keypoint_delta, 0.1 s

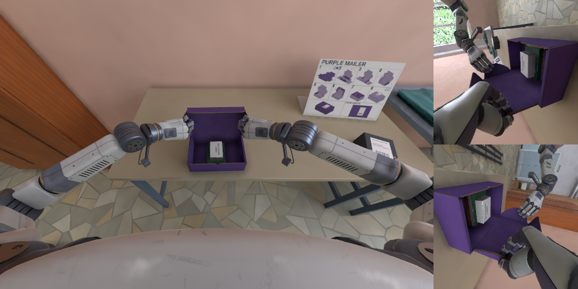R 124 448 413, -13 52 85, -99 0 -15, 0, tips 15 36 124, 21 49 123, 4 51 125, -13 54 120, -28 51 109. L -131 448 412, 11 51 85, -99 0 14, 0, tips 15 -33 123, 20 -47 123, 5 -50 125, -12 -58 121, -27 -50 109. Base. Head 0 54. Camera 1402, 0 81 58, 100 0 0

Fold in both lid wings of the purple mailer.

R482501498526500500526500505t502517494i500494497m500494497r500500500l501499500 L519501498473500500474500505t500485495i499505498m500507497r500501500l501501500 E499500
